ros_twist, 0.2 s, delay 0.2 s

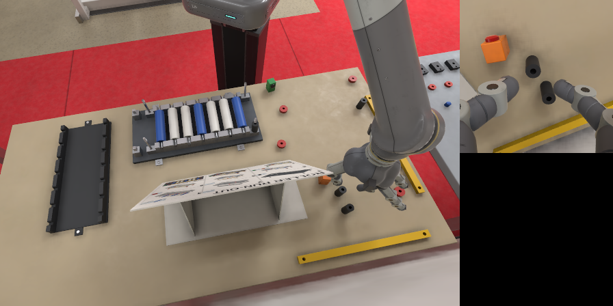R 444 587 945, -1 6 -100, -12 99 6, 38, tips 0 -32 176, 30 125 157, 0 30 178, -30 122 159. Base. Camera 778 403 1594, -38 -22 -90, -44 90 -3

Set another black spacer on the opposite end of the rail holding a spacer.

twist: {linear: {x: 0.001, y: 0.001, z: -0.107}, angular: {x: 0.00, y: 0.01, z: -0.10}}
gripper: {position: 0.039}
thumb: {thumb_x: 0.000, thumb_y: 0.000, thumb_z: 0.000}
index: {index_x: 0.000, index_y: 0.000, index_z: 0.000}
middle: {middle_x: 0.000, middle_y: 0.000, middle_z: 0.000}
ring: {ring_x: 0.000, ring_y: 0.000, ring_z: 0.000}
cmd_vel: {linear: {x: 0.000, y: 0.000}, angular: {z: 0.00}}
